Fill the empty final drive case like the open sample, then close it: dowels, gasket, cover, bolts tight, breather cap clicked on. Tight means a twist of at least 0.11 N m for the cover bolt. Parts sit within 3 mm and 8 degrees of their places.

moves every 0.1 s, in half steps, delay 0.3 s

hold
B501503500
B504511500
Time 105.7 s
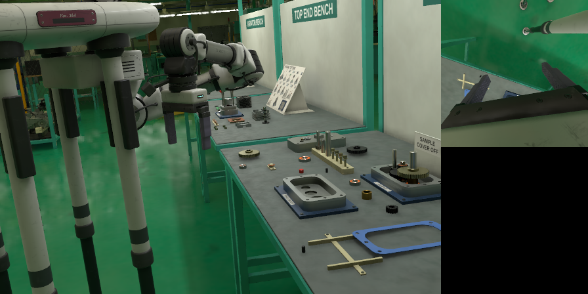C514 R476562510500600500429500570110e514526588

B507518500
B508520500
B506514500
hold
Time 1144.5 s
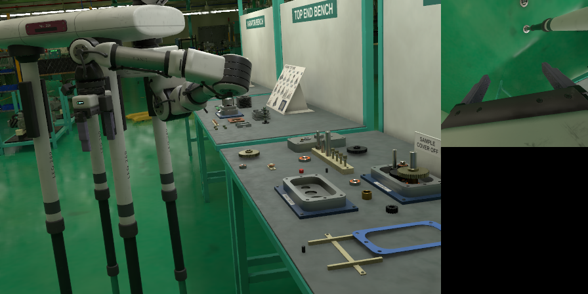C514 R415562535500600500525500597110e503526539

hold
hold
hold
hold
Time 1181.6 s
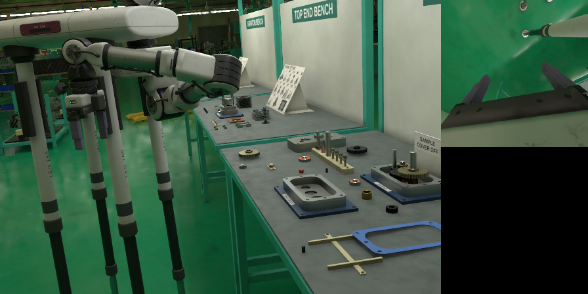C514 R411562538500600500525500597110e498526543

B522491500
B515494500
hold
hold
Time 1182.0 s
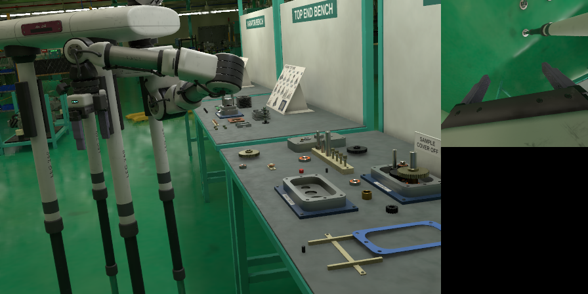C514 R413562536501600500525500597110e501526541

hold
hold
hold
hold
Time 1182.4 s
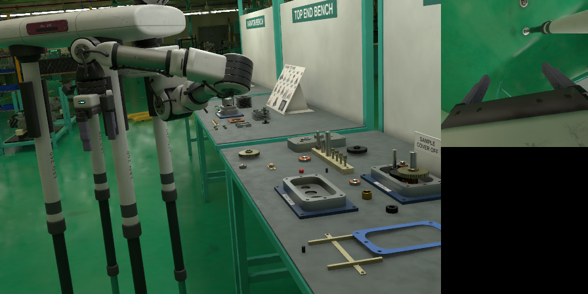C514 R417562534500600500525500597110e504526539

hold
hold
B498501500
B491503500
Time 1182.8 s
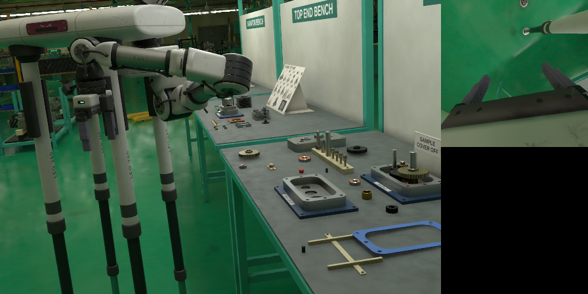C514 R417562533500600500525500597110e504526539

B482507500
B479508500
B486505500
hold
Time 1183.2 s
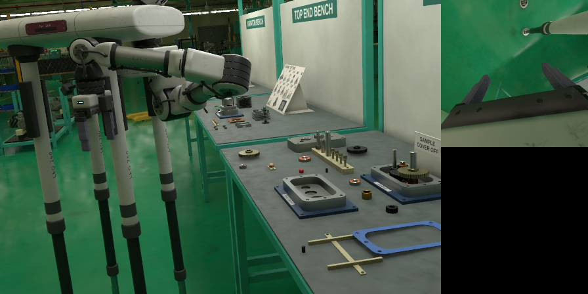C514 R414562535500600500525500597110e501526541

hold
hold
hold
hold
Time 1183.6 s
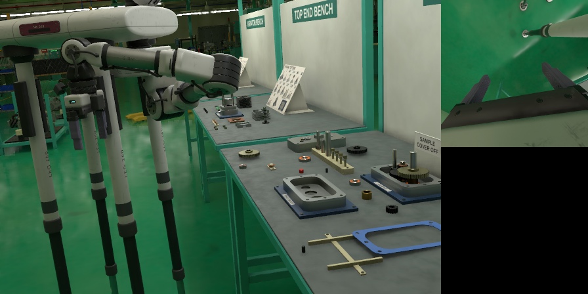C514 R411562538500600500525500597110e498526543

hold
hold
hold
B502499500
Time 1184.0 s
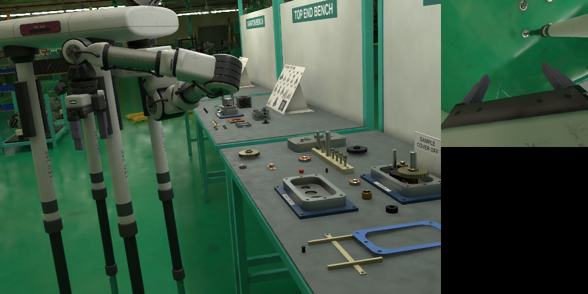C514 R411562538500600500525500597110e498526543

B511497500
B521494500
B522493500
B513496500
hold
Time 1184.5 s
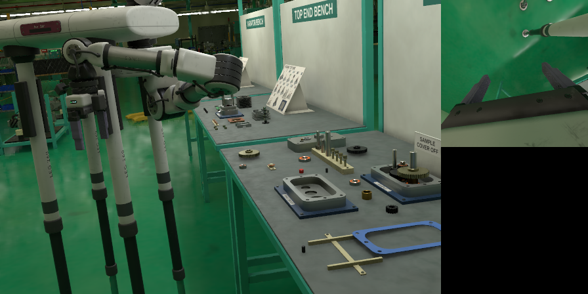C514 R412562537501600500525500597110e500526542

hold
hold
hold
hold
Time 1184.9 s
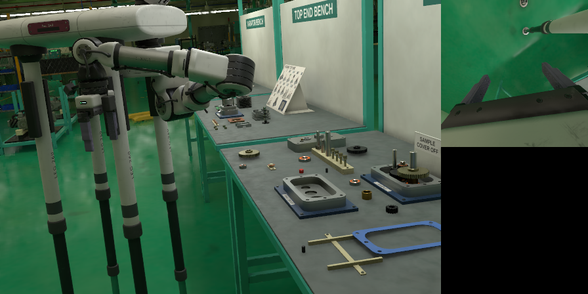C514 R418562533500600500525500597110e505526539

hold
hold
hold
B497501500
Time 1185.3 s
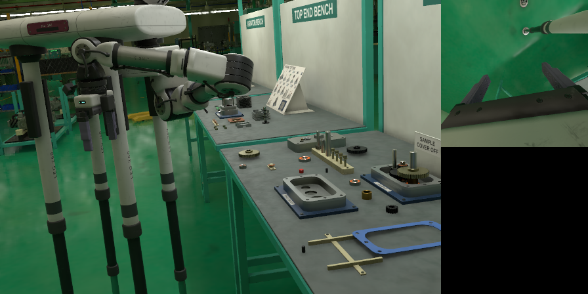C514 R417562534500600500525500597110e505526539

B488505500
B480508500
B479509500
B487505500
hold
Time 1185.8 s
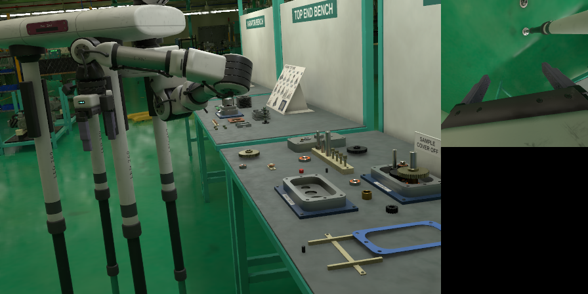C514 R416562535500600500525500597110e503526540

hold
hold
hold
hold
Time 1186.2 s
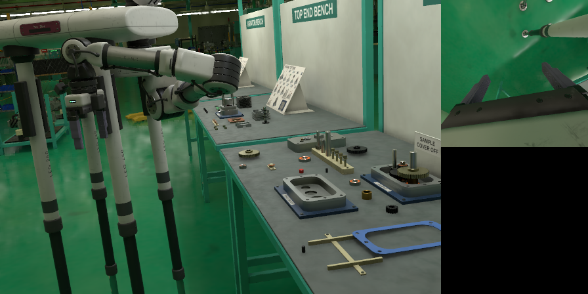C514 R411562539500600500525500597110e498526544

hold
hold
B507497500
B517494500
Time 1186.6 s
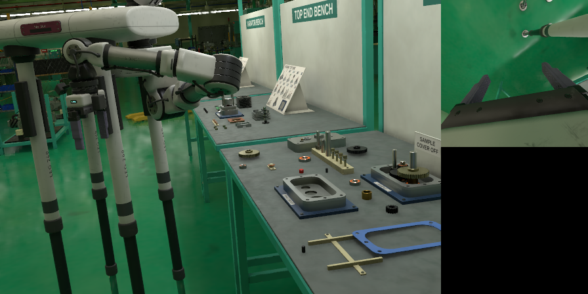C514 R411562539500600500525500597110e498526544

B523492500
B517493500
hold
hold
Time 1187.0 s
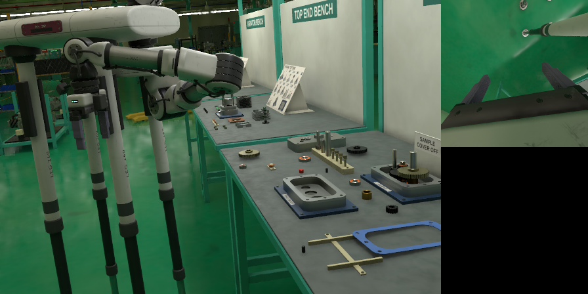C514 R413562537501600500525500597110e501526542

hold
hold
hold
hold
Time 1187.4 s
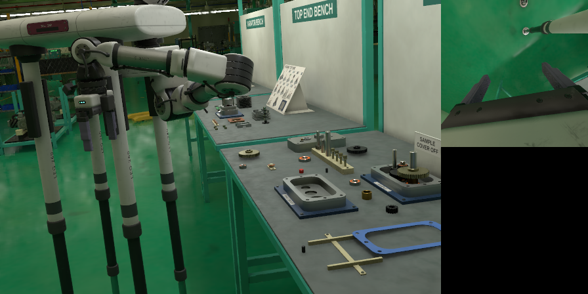C514 R417562534500600500525500597110e505526539

hold
hold
B499500500
B493503500
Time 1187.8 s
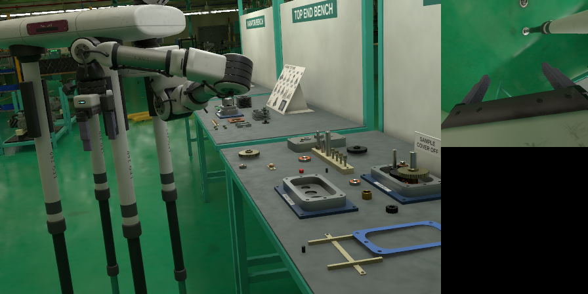C514 R417562534500600500525500597110e504526539

B483508500
B478511500
B483508500
hold
hold
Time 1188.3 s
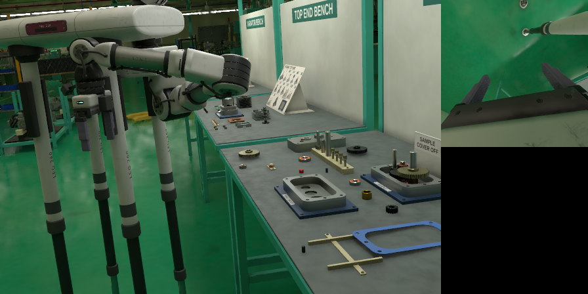C514 R414562537500600500525500597110e500526543

hold
hold
hold
hold
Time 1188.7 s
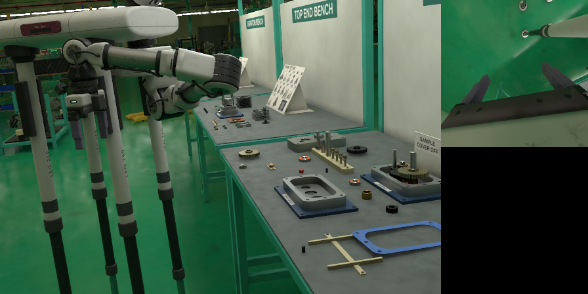C514 R411562539500600500525500597110e498526544

hold
hold
B501500500
B508496500
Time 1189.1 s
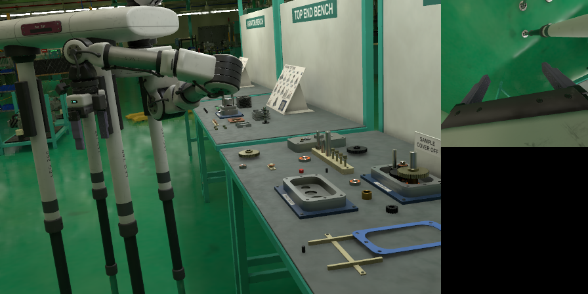C514 R411562539500600500525500597110e498526544

B518491500
B523489500
B518491500
hold
